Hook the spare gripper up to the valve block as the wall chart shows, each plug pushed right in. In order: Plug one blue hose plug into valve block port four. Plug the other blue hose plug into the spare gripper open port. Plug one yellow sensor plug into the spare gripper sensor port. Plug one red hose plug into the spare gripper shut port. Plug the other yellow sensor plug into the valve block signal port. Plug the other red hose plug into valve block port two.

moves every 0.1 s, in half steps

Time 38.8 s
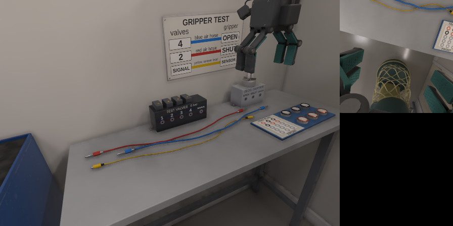C527 R557530359500600500593500536112e671451326

hold
B502500505
B507500516
B513500532
R493502501 B519501547
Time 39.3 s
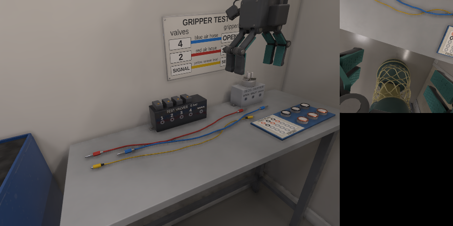C527 R547530356500600500591500542112e665451330

B523501558
B527502565
R500500497 B528502569
B528502567
B526502562
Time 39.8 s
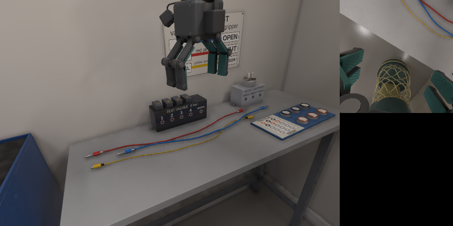C527 R511530341500600500577500563112e633451344

B522501553
B517501541
R503498500 B512500527
R503498500
R504498504
